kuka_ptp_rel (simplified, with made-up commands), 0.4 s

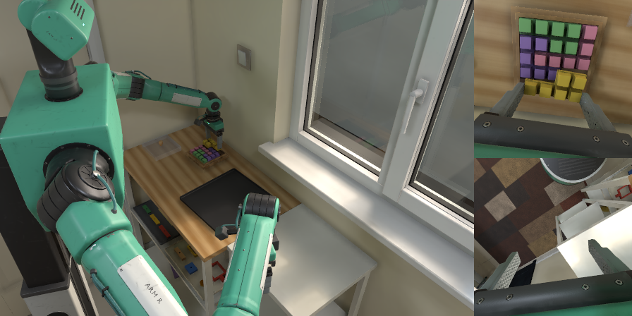R joints 48 56 -61 126 -112 96 -117, 440 -235 294, 0 0 -100, 0 100 0, 110. L joints 26 62 -43 61 72 -66 12, 506 683 67, 0 0 -100, -35 94 0, 89. Torso joints 852. Base. Camera 232 -841 1129, 20 77 -60, 97 -25 0

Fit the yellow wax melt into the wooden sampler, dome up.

L: PTP_REL {A1 0.06, A2 -0.16, A3 0.40, A4 -1.64, A5 -0.07, A6 0.16, A7 2.17}
L: GRIP(85.4)
